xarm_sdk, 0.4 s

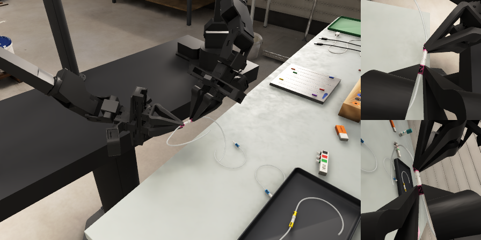R 354 17 159, 78 61 -11, 11 3 99, 6. L 361 65 163, -2 -64 -77, -100 1 2, 6. Camera 729 -308 572, -58 52 -63, 66 75 0
right.set_servo_cartesian([353.9, 17.4, 158.7, 96.0, -2.4, 127.9])
right.set_gripper_position(72)
left.set_servo_cartesian([361.1, 65.3, 163.5, 178.6, -39.8, -89.9])
left.set_gripper_position(72)

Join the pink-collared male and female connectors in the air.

right.set_servo_cartesian([354.2, 17.3, 159.0, 96.1, -2.5, 127.9])
right.set_gripper_position(352)
left.set_servo_cartesian([361.0, 65.3, 163.4, 178.6, -39.6, -89.9])
left.set_gripper_position(0)
